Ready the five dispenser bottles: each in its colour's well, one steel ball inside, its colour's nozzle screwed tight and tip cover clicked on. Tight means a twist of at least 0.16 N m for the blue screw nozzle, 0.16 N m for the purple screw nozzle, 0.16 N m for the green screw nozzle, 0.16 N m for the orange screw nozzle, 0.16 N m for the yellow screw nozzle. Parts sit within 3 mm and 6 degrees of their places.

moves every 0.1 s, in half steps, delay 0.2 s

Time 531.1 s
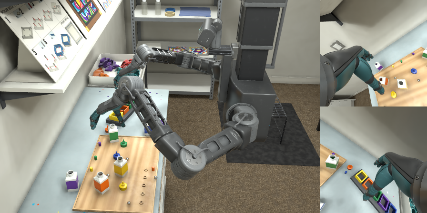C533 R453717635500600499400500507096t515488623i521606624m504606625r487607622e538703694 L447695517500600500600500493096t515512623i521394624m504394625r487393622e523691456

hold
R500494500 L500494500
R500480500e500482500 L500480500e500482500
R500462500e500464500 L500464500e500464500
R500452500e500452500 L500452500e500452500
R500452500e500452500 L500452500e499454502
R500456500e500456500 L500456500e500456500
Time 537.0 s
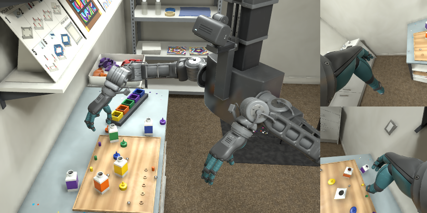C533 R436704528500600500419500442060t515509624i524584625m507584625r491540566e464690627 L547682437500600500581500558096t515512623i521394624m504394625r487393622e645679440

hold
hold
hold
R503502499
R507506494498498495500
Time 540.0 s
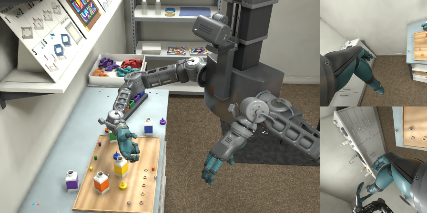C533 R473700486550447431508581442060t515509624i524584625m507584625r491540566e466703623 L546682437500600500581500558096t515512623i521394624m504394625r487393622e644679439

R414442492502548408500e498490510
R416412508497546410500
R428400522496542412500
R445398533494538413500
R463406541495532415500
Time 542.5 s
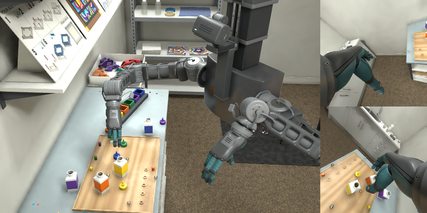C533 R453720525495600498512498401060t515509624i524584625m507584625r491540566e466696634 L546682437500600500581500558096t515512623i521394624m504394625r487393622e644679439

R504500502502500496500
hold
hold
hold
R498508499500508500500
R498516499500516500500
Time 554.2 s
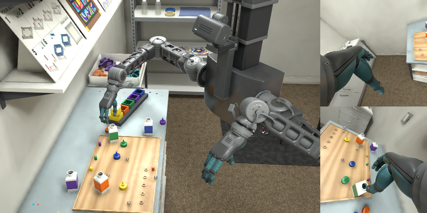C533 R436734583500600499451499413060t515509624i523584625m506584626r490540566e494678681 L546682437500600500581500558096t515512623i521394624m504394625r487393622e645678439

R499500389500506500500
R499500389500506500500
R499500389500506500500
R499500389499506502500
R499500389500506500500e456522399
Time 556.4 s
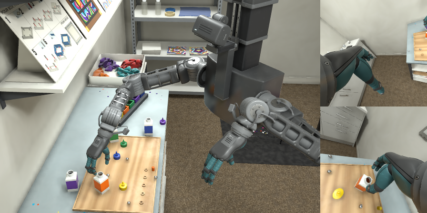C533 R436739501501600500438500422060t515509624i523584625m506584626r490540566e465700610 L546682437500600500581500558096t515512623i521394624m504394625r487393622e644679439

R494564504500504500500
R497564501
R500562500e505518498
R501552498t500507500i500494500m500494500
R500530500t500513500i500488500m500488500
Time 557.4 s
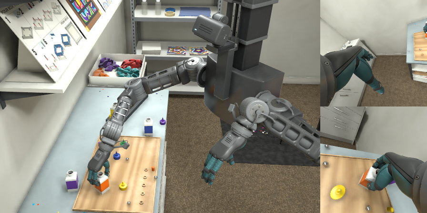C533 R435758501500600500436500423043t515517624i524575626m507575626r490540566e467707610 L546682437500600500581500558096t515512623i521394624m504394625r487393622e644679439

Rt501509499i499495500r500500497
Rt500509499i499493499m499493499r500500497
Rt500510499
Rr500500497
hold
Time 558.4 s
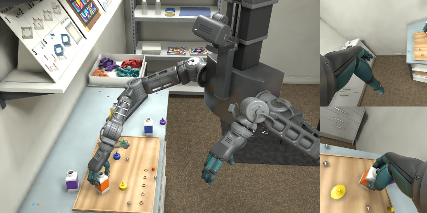C533 R435757501500600500436500423041t515519624i523574625m506574625r490541557e467707610 L546682437500600500581500558096t515512623i521394624m504394625r487393622e644679439

R503432571500518500500
R506446594500524500500r500501499
R508460605500526500500
R508470610501526498500e509476593
R507470612501526498500e514472591
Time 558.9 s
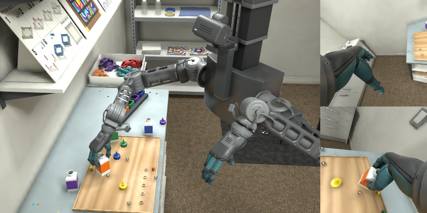C533 R435742517499600499426499432041t515519624i523574625m506574625r490543556e465702622 L546682437500600500581500558096t515512623i521394624m504394625r487393622e644679439

R508468610503526499500e519472588
R508470610503528499500e525472589
R508470610501528498500
R505470611501528498500
R508470610501526498500
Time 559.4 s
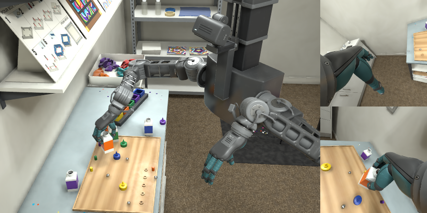C533 R437734545499600500412499452041t515519624i523574625m506574625r490543556e469695646 L546682437500600500581500558096t515512623i521394624m504394625r487393622e644679439

R508470610500526500500
R507474612500528500500
R507478612503528499500
R507482612501528498500
R506486613501528498500
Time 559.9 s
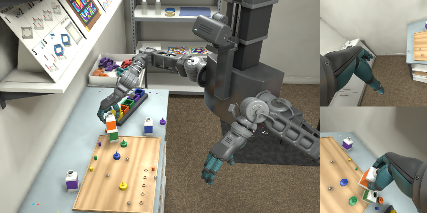C533 R438726574499600499403499475041t515519624i523574625m506574625r490543556e481686668 L546682437500600500581500558096t515512623i521394624m504394625r487393622e645679439

R508490614501528498500
R509490612500528500500
R507490612500528500500e590462549
R506490613503528499500e589470542
R506492613501528498500
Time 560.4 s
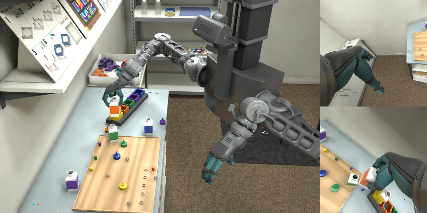C533 R440723603500600500400500500041t515519624i523574625m506574625r490543556e501674686 L546682437500600500581500558096t515512623i521394624m504394625r487393622e645679439

R508494614500528500500
R508496614502528501500
R507500612502528501500
R505510611500526500500
R508524605500526500500e563488505
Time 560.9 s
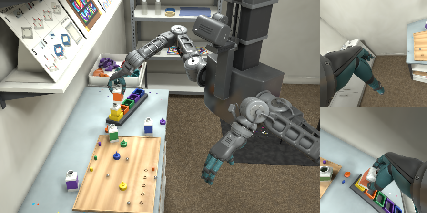C533 R441721633500600500403500525041t515519624i523574625m506574625r490543556e525666694 L546682437500600500581500558096t515512623i521394624m504394625r487393622e645679439

R506554578500520500500e534496501
R502582546502512501500e504502502
R500584520
R502566505
R500538500500500500500
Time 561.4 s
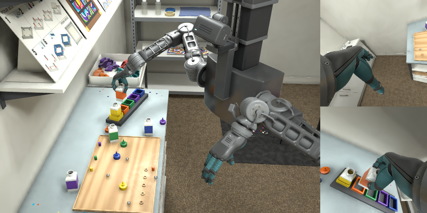C533 R442734653500600501409500541041t515519624i523574625m506574625r490543556e537663696 L546682437500600500581500558096t515512623i521394624m504394625r487393622e644679439

R500516500
hold
hold
hold
hold
hold
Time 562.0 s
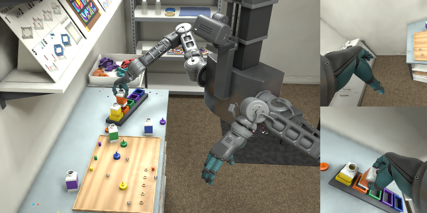C533 R442741653500600500409500541041t515519624i523574625m506574625r490543556e534663696 L546682437500600500581500558096t515512623i521394624m504394625r487393622e645678439

R499516497
R500532496502500501500
R500540496
R501538498
R500536500
R500534500
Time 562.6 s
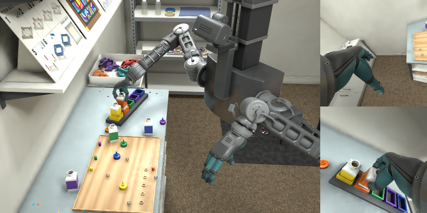C533 R442747653499600501409499541041t515519624i523574625m506574625r490543556e531664696 L546682437500600500581500558096t515512623i521394624m504394625r487393622e645678439

R500520500
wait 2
Rt501509499i500496500m500496499
Rt500503500i500499500m500499500
R500498500t500499500i500501500m500501500
R500492500t500497500i500503500m500503500
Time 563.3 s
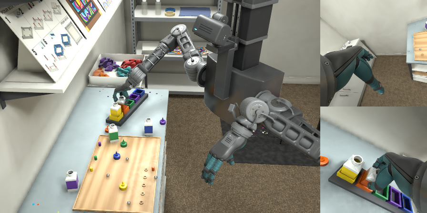C533 R442753653499600501409499541041t515519624i523575625m506575625r490543556e529665695 L546682437500600500581500558096t515512623i521394624m504394625r487393622e645678439

R500472500t500495500i500505500m500505500
R499448497500498500500t500491500i500509500m500509500r500498504e520496500
R497424486500494500500t500493500i500506500m500507500r500497506e525496502
R498414469500490500500t500496500m500504500r500498508
R493436439501480498500i500501500
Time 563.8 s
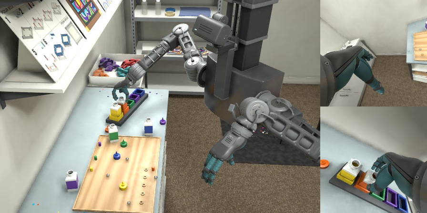C533 R442745652499600501408499540057t515511624i523582625m506583625r490541558e531664695 L546682437500600500581500558096t515512623i521394624m504394625r487393622e645678439

R490470411501470498500r500500504
R489490393500464500500
R489498391500464500500
R489502393498464499500
R487502392498464499500
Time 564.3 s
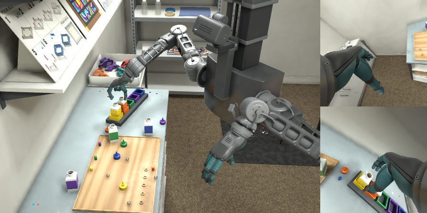C533 R440734632499600502402499518061t514509624i523584625m506585625r490540565e526665695 L546682437500600500581500558096t515512623i521394624m504394625r487393622e644678439

R487502392500464500500
R489502391500466500500
R489504393498466499500
R488510399498466499500
R491520424498474499500
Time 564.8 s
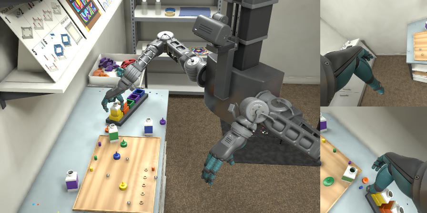C533 R438735604500600501401500486061t514509624i523584625m506585625r490540566e507672689 L546682437500600500581500558096t515512623i521394624m504394625r487393622e644678439

R496528453500484500500
R498522480
R499510491499498502500
hold
hold
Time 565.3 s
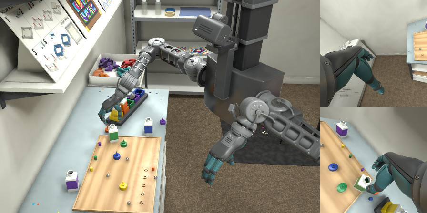C533 R436739590500600501405500470061t514509624i523584625m506585625r490540566e494679681 L546682437500600500581500558096t515512623i521394624m504394625r487393622e644678439

hold
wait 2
R503522503499500497500
R503546503499502497500
R503562503498504499500
R500564500
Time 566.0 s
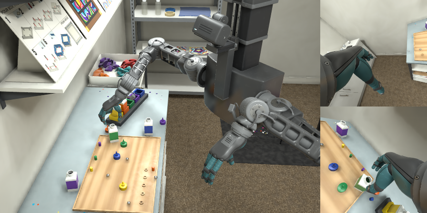C533 R437742590501600500405501470061t514509624i523584625m506585625r490540566e494679681 L546682437500600500581500558096t515512623i521394624m504394625r487393622e645678439

R500558500
R500550500t501506500i500494500m500494500
R500530500t501512500i500488500m500488500
R500514500t500512500i500488500m500488500
Rt500506500i500497500m500497500
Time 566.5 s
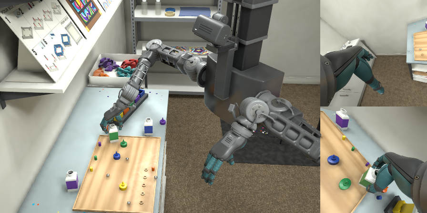C533 R437757590501600500404500472054t515512624i523581625m506581625r490540566e492682680 L546682437500600500581500558096t515512623i521394624m504394625r487393622e645678439

Ri500500499m500500499
Rt501507499i500498500m500498499r500501498
Rt501510498i500495499m500495498r500500497
Rm500495499r500500497
Rt500511498i499493499m500493499r500500497
Rr500500497
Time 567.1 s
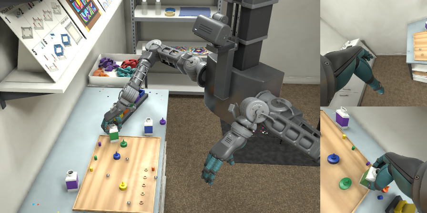C533 R437758590500600500404500472041t516519624i524575625m506575625r490540563e492682679 L546682437500600500581500558096t515512623i521394624m504394625r487393622e645678439

Rr500500497
Rr500501497
hold
R500496500r500501498
R500474500
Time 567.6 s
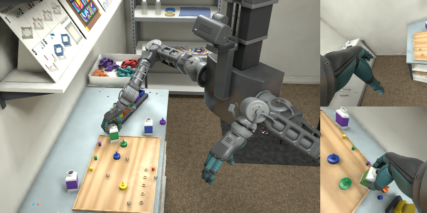C533 R437758590500600500404500472041t515519624i524574625m506574625r490541559e492682679 L546682437500600500581500558096t515512623i521394624m504394625r487393622e645678439

R500448504r500501498
R501422518500504500500
R505410535500508500500e538474527
R511414557500514500500e558472538
R515424573501518498500e570468540
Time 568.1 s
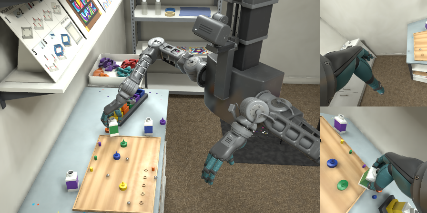C533 R437746593500600500404500474041t515519624i523574625m506574625r490542556e495679682 L546682437500600500581500558096t515512623i521394624m504394625r487393622e645678439

R515432582501520498500
R514434584500522500500
R516440589500524500500
R516452596501524498500
R515472602501526498500
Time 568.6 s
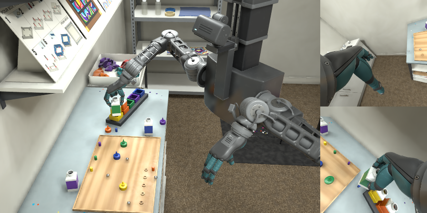C533 R440727612500600499400500490041t515519624i523574625m506574625r490542556e512671691 L546682437500600500581500558096t515512623i521394624m504394625r487393622e645678439

R517486605502526501500
R520496606502526501500e587486509
R519500608500528500500e583492505
R519500610500528500500
R518502607501528498500
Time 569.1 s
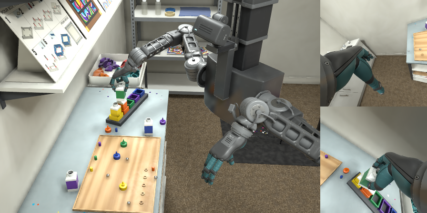C533 R444721639500600500401500514041t515519624i523574625m506574625r490542556e535665696 L546682437500600500581500558096t515512623i521394624m504394625r487393622e644679439

R518512605501526498500
R517526598502524501500
R513556573502518501500e527506498
R507582540502512501500e503514503
R503580514
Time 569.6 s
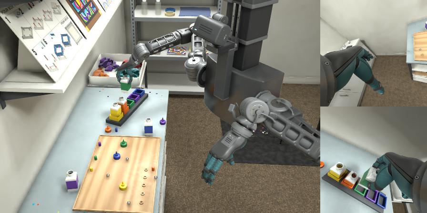C533 R448725666500600500407500536041t515519624i523574625m506574625r490542556e553662696 L546682438500600500581500558096t515512623i521394624m504394625r487393622e644679439

R500562504
R499534502
R500514500
R500504500500500500500
hold
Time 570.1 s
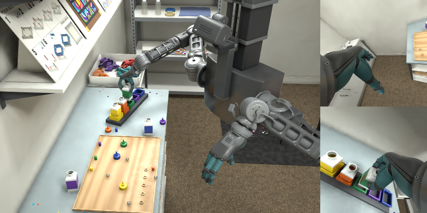C533 R449741670500600501408500539041t515519624i523574625m506574625r490542556e551665696 L546682437500600500581500558096t515512623i521394624m504394625r487393622e644679439

hold
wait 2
R500512500500502500500
R501526498502504501500
R501532498
R501530498t502511498r500501500
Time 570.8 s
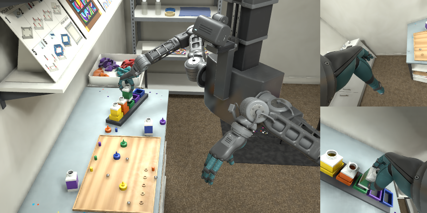C533 R449743670500600501408500540041t515519624i523574625m506574625r490542556e551665696 L546682437500600500581500558096t515512623i521394624m504394625r487393622e644679439

R499528502
R500528500
R500530500
R501526498
R500516500
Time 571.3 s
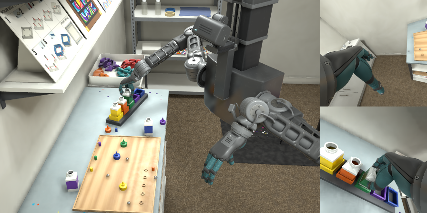C533 R449750669500600501409499541041t516519624i523574625m506574625r490543556e548667697 L546682437500600500581500558096t515512623i521394624m504394625r487393622e644679439

hold
hold
hold
Rt500506499i500497499m500497499
R501498498t501500500i500499500m500499500
Rt500498500i500502500m500502500
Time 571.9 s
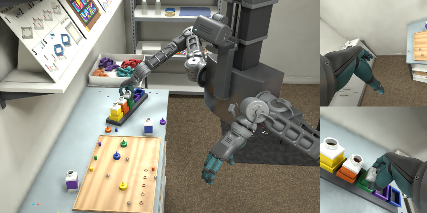C533 R449753670500600501409499541041t516518624i523574625m506574625r490543556e546668697 L546682438500600500581500558096t515512623i521394624m504394625r487393622e644679439

R500494500t500496500i500504500m500504500e510506502
R500472500t500491500i500510500m500510500r500499502
R501444498t500493500r500498506
R497420488t499496500i500505500r500497507
R489414469500498500500m500501500r500498506
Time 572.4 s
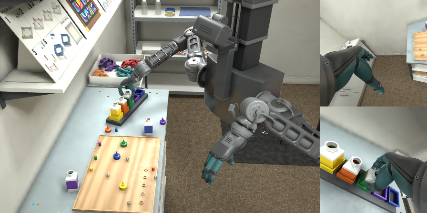C533 R449749669500600501409499541055t516511624i524582625m506582625r490543557e548668697 L546682437500600500581500558096t515512623i521394624m504394625r487393622e644679439

R479438437499494502500r500499504
R472470408500490500500
R467492393500488500500r500500502e414520503
R465498392500490500500e403524498
R466500395500490500500e401526493
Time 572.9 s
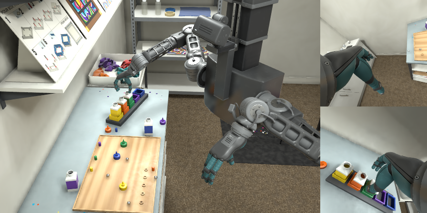C533 R445734654499600501407499536060t515509624i524584625m506584625r490540565e544665697 L546682437500600500581500558096t515512623i521394624m504394625r487393622e644679439

R467500393500490500500e396528484
R467500393498488499500
R465500392498488499500
R466502395500490500500
R467502393500490500500
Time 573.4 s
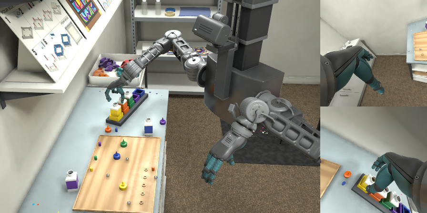C533 R437734627500600501404499527060t515509624i524584625m506584625r490540566e518672693 L546682437500600500581500558096t515512623i521394624m504394625r487393622e644678439

R467502393500488500500
R467502393500488500500
R467502393499490502500
R467502393499490502500
R467504393500490500500
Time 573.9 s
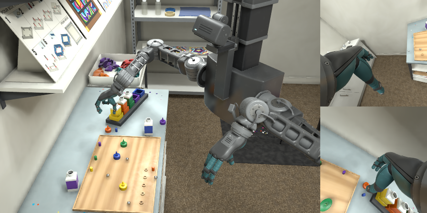C533 R428735598500600501402500518060t515509624i524584625m506584625r490540566e492680680 L546682437500600500581500558096t515512623i521394624m504394625r487393622e644679439

R466502395500488500500
R466502395500488500500e442516417
R467502393499488502500e448512413
R467500393499490502500
R467502393498490499500
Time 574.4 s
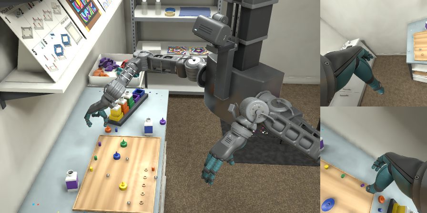C533 R420736571500600501400500508060t515509624i524584625m506584625r490540566e474688658 L546682437500600500581500558096t515512623i521394624m504394625r487393622e644679439

R467504393498490499500
R466502395499490502500
R468502395499488502500
R467502393499488502500
R467502393499490502500e492500395
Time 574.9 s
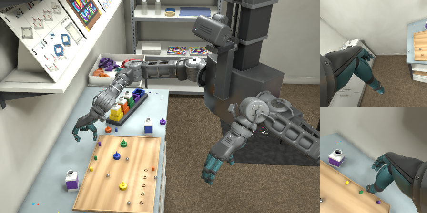C533 R412736542500600501400500499060t515509624i524584625m506584625r490540566e465691633 L546682437500600500581500558096t515512623i521394624m504394625r487393622e644679439

R467502393499490502500e499496393
R466504395499490502500e508496393
R469510400499490502500e515498391
R475518424497492501500e516500416
R483526452499494502500
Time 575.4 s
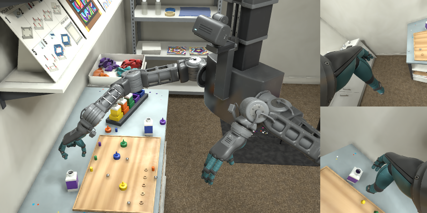C533 R404737515500600501401500489060t515509624i524584625m506584625r490540566e464691605 L546682438500600500581500558096t515512623i521394624m504394625r487393622e644679439

R491524481
R497512492
hold
hold
hold
